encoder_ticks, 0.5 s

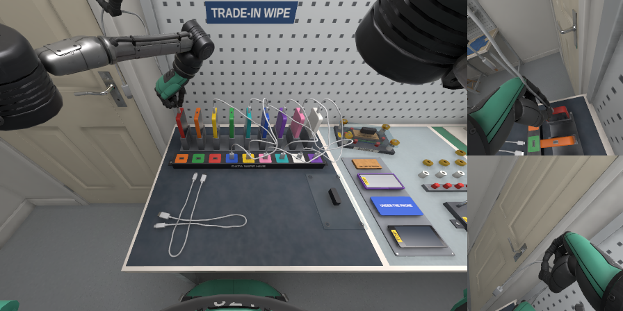R joints 117 -4 -85 59 84 -44 27, 561 251 430, 29 33 -90, 61 66 44, 0, tips 17 39 107, 19 52 108, 7 45 62, -10 43 56, -22 42 51. L joints 106 17 -107 61 75 -104 149, 622 189 185, 27 1 -96, 23 -97 6, 0, tips 15 -38 124, 16 -55 125, 6 -45 69, -10 -41 61, -21 -39 55. Torso joints 287. Base. Head 0 43. Camera 118 0 490, 67 0 -74, 0 -100 0
3385,2004,1077,2724,3009,1543,2354,0,17,39,107,19,52,108,7,45,62,-10,43,56,-22,42,51,3251,2241,834,2746,2907,863,3742,0,15,-38,124,16,-55,125,6,-45,69,-10,-41,61,-21,-39,55,287,0,0,2048,2048,2541

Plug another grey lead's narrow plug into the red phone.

3385,2004,1077,2725,3008,1544,2355,0,18,46,103,20,46,105,7,45,62,-10,43,56,-22,42,51,3253,2247,834,2758,2906,864,3743,14,15,-26,124,15,-68,125,6,-45,73,-10,-40,66,-21,-39,59,287,0,0,2048,2048,2540
